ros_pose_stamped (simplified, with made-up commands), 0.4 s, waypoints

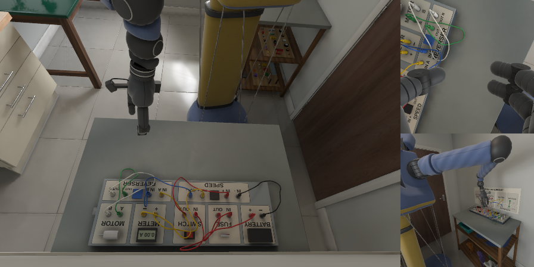R 580 -556 260, 10 -23 -97, -99 -9 -8, 60, tips 0 -42 168, 15 41 169, -15 41 169. Base. Camera 961 -482 793, -49 17 -86, 21 97 8
pose: {position: {x: 0.5800, y: -0.5559, z: 0.2598}, orientation: {x: 0.730, y: -0.672, z: 0.117, w: 0.051}}
gripper: {position: 0.0602}
thumb: {thumb_x: 0.0000, thumb_y: -0.0419, thumb_z: 0.1678}
index: {index_x: 0.0152, index_y: 0.0407, index_z: 0.1686}
middle: {middle_x: -0.0152, middle_y: 0.0408, middle_z: 0.1691}
base: {forward: 0.0000, left: 0.0000, turn_left: 0.000}

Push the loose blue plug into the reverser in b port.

finished: true
